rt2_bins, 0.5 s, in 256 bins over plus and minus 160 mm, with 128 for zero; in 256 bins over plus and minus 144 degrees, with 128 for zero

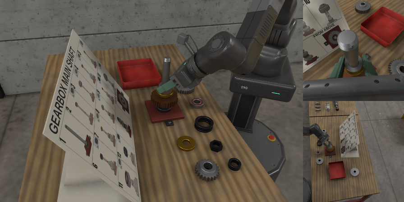R 515 -347 104, -11 -70 -71, -99 16 0, 41. Base. Camera 1137 -200 537, -75 -23 -61, -31 95 2

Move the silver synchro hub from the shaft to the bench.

0 127 128 163 128 128 128 184 128 128 128
